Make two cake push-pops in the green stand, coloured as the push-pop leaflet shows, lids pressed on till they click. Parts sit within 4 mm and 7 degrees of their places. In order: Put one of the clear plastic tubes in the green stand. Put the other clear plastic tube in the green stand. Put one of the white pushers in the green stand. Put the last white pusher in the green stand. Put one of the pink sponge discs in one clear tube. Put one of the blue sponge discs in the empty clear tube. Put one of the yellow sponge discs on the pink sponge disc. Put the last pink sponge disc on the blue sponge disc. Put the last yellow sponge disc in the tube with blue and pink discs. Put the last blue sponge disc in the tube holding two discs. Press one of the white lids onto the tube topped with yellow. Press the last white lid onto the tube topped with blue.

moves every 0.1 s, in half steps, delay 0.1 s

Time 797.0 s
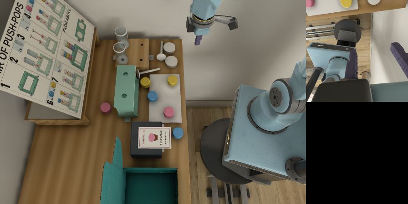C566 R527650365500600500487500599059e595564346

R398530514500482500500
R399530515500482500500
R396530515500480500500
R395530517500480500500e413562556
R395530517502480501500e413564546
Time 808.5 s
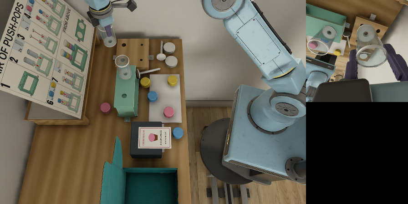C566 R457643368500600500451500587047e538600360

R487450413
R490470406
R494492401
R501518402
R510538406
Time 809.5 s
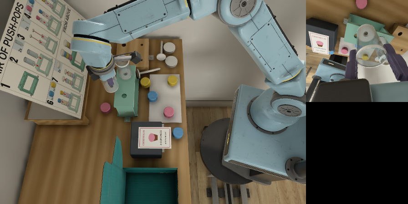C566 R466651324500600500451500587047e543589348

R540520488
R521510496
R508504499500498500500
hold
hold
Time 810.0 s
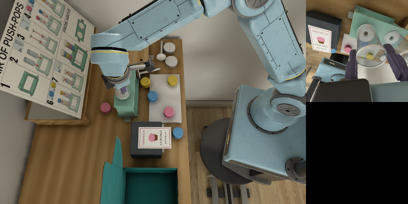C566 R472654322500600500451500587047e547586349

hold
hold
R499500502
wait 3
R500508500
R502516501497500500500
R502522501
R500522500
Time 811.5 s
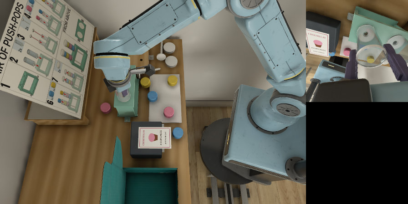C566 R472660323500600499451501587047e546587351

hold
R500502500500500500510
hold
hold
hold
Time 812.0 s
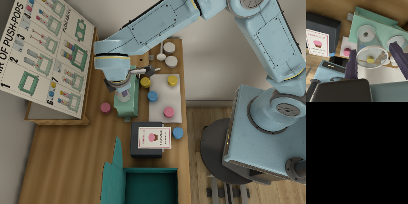C566 R472661323500600499451501587057e546588351

R501490498
R502474497
R503460500501506498495e508492496
R505456507500518497500
R505460517501528496500
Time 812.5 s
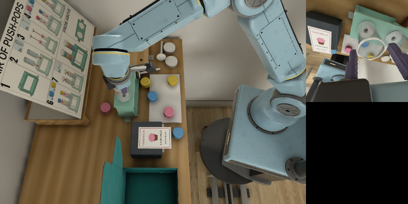C566 R473653323501600499456501590052e548586350

R506466518501534496500
R506478518502536494500
R510488523502536494500
R510496526501536496500
R512502527501536496500
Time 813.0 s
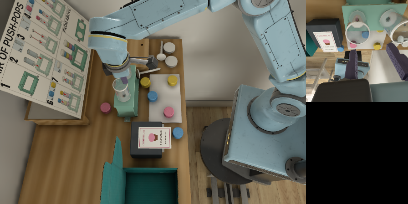C566 R475648329505600500488501599052e550583348

R513508526502536494500
R515510527504536495500
R515510530504536495500
R515512530504536495500
R513516528505536494500
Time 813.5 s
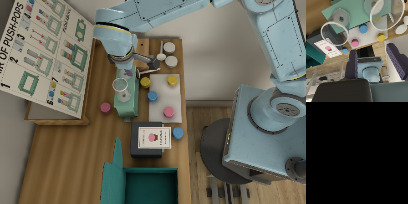C566 R479650336510600500522498598052e552582349

R516516528505536494500
R516516528504534495500e506502512
R517518531505536497500
R515522532507536495500
R514524534507534495500
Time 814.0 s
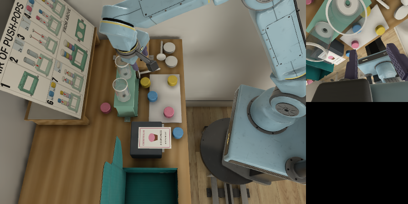C566 R483655344514599500553492584052e554582351

R514526537507534495500
R516530541507536495500
R515532540507536495500
R515534542507534495500
R514538547507534495500
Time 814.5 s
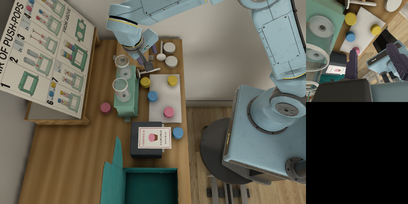C566 R487664355519598501577484562052e553584354

R514544550508536496500
R513546551508536496500
R515548552508534496500e489520527
R514552557509534495500e487524530
R513556561509534495500
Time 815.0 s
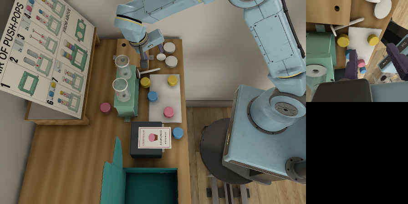C566 R491677370524597501592477531052e550589360

R513560561508534496500
R513562564510534497500
R510552556510528497500
R508540542507520498500
R504524524504512498500
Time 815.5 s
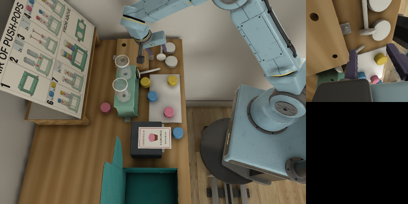C566 R493691385527596501596473503052e545597367

R503510510
hold
hold
hold
R504514501
R510530503497502500500
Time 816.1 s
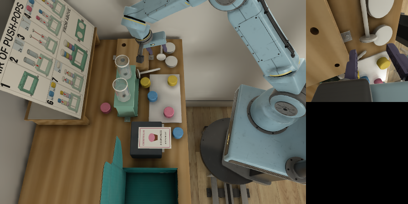C566 R494693386528596501596472501052e545598368

R515538504
R517536501
R514532498
R513526500
R507516501
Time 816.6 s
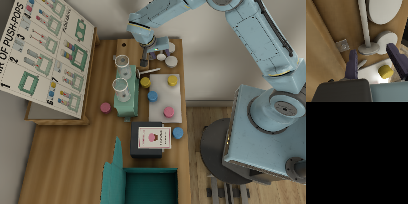C566 R498702386528596500596472500052e544601370

hold
hold
R500498500500500500485
hold
hold
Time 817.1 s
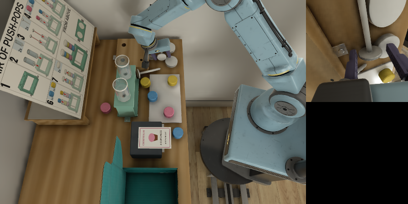C566 R498703386528596500596472500044e544601370

hold
R500500500500500500493
hold
hold
hold
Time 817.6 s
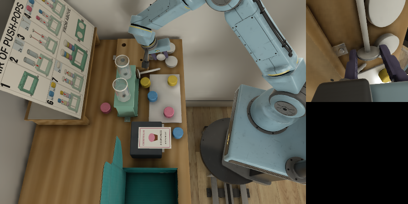C566 R498703386528596500596472500040e544601370

R500484497497500500500e509496505
R499464492493500499500e518486504
R503436480484500498500e527474501
R507418465476498499500e534466499
R506404454468498498500e537466498
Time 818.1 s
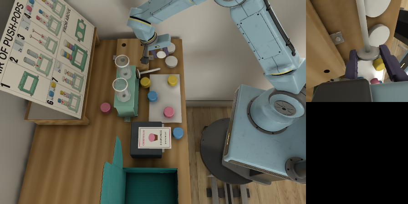C566 R499691382528595490596472504040e550596371

R498404450466498498500e530474501
R488406447463498499500
R480406444463498499500
R475408445463500499500
R469408442462500500500
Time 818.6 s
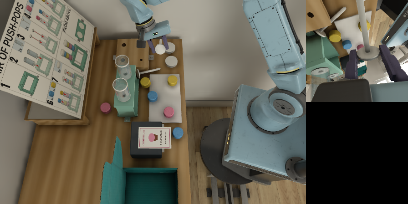C566 R496665367530587460595474514040e554591370

R468410444462498500500
R466410443462498500500
R465412444462500500500e485520509
R464414446462500500500e481524511
R463418450462500500500e474528507
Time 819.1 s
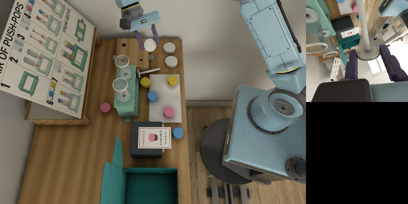C566 R487640353530568433595481523040e551595371

R461424452462500500500
R459430458460502502500
R458442467460502502500
R455458477460502502500
R451478492463502502500
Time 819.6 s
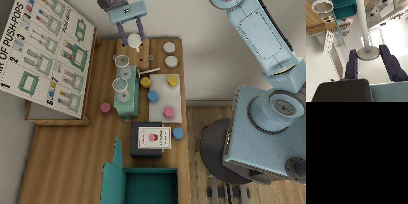C566 R476623343529541414596491528040e542605372

R446504514463502502500
R445532528463502502500
R458558528473502502500
R478570515484502500500
R492572504
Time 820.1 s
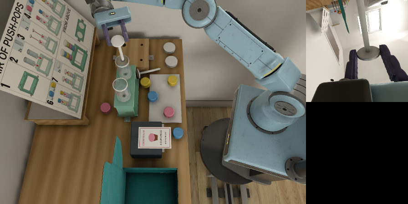C566 R465632348527518405596500527040e530626375

R496576502
R500564500
R502546501
R500526500
hold
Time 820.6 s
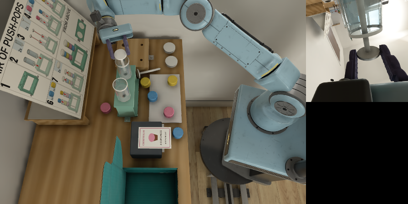C566 R465647348527517405596500527040e530630378

R500500500
hold
R500502500
R499508502499500502500
R499518504
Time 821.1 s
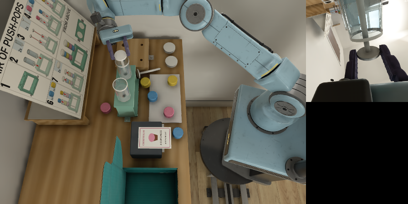C566 R465647348526517405596501527040e530631378

R499524504
R500522500500500500510
R498514499
hold
hold
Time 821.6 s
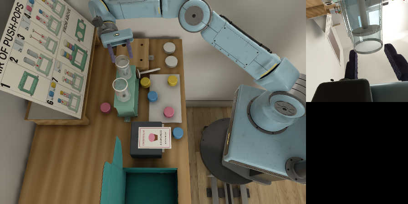C566 R464652348526517405596501527050e530633378

hold
hold
hold
R500488500502500504500
R498476499504498508469
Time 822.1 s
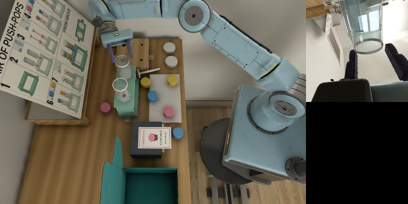C566 R464651348526518405596502527050e530632378

R503474500506496518500
R509482502510496526500
R515484504512496533500
R515484504514494534500
R513486503516492535500
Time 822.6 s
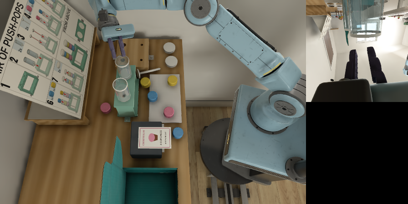C566 R467646349524533409592522532019e534623378

R515486504516490535500e525462507
R516490505515490532500
R515496507515488532500
R518500506515488532500
R519504508517486531500
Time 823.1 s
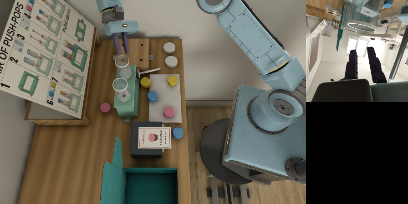C566 R471644350519552417577544545019e542613380

R521508512518486529500
R519512512518486529500
R523514513516484528500
R523518513516482528500
R523520513518482529500
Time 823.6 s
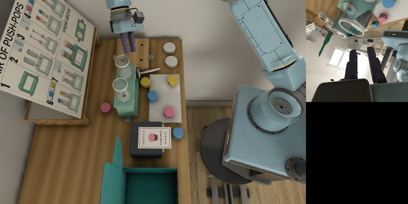C566 R476647353514569429556554563019e551604381

R524522514519482528500e537474511
R523524516519482525500
R523526516519480525500
R524528514519478525500
R526530515519478525500
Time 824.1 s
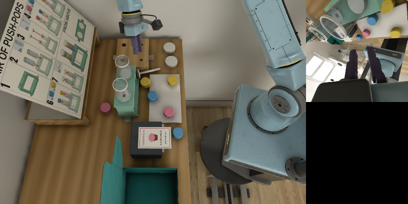C566 R483654357506582444529553580019e560598384

R525530517520478523500
R525532517521478522500
R524536519521476522500
R525538520522476520500
R525540520522476520500
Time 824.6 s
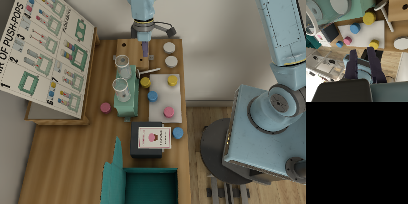C566 R490664362498592461500539592019e569593384

R525544520522476517500
R523550523523476516500
R523554523523476516500e517500508
R523562523522476514500
R520566526520478513500
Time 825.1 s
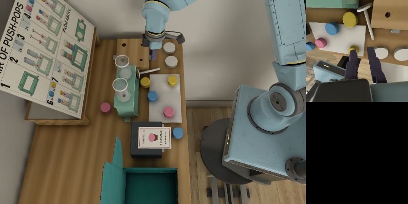C566 R496678368490597480473517595019e574592386

R514556518517482511500
R510542513512488507500
R504524508506494502500
R502508504
hold
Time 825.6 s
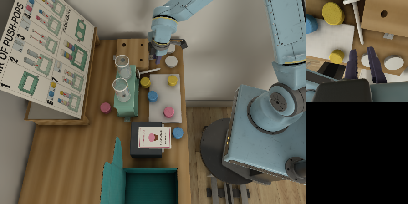C566 R498688371486598487463507593019e573593387

hold
R498512499
R497524498
R495534496501502498500
R495536496
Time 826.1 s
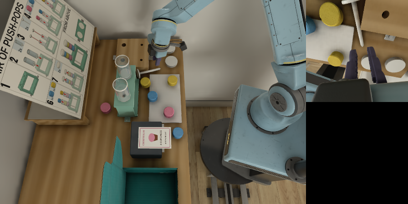C566 R498692371487598488464507593019e570595387

R495536496
R497536498
R495536496
R495532496
R496524499
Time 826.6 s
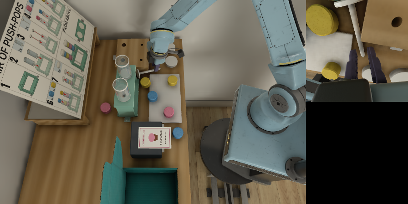C566 R496702370487598488464507593019e565599388

R498514503
R498506503
R499502502
hold
R500500500500500500489
R499500502
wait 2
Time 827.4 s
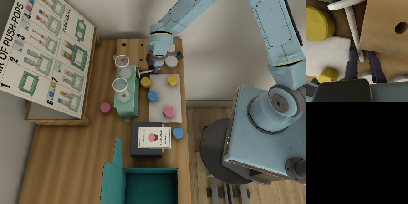C566 R496704370487598488464506593019e563601389

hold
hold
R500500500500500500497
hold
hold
